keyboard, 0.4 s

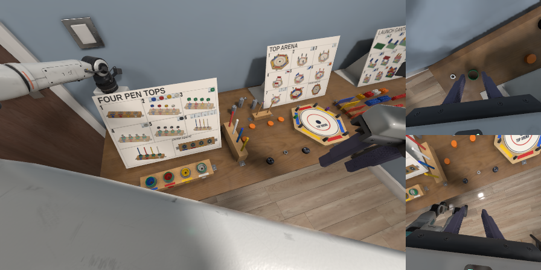R 334 318 129, -1 100 0, 98 1 -21, 50. L -377 522 465, 0 100 -1, 100 0 -5, 50. Base. Head 13 56. Camera 560, 0 83 56, 100 0 0

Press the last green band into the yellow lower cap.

R> d79 r43 s17 e5 L> f3
